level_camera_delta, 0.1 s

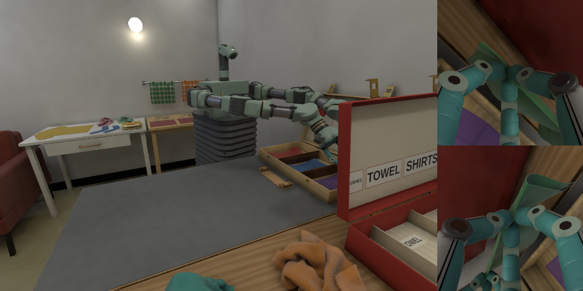R 464 315 653, 45 61 -65, -2 74 68, 6, tips 0 -6 145, 10 7 147, -11 8 148. L 615 315 711, 43 62 -66, 4 -74 -67, 5, tips 0 6 145, 10 -8 147, -10 -7 147. Base. Camera 484, -1 34 94, 100 3 0

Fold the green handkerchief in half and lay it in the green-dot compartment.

R499511503501499500494t500503498i500498500m501498500 L499510503501500500496t500496498i500501500m501502500 B500500500
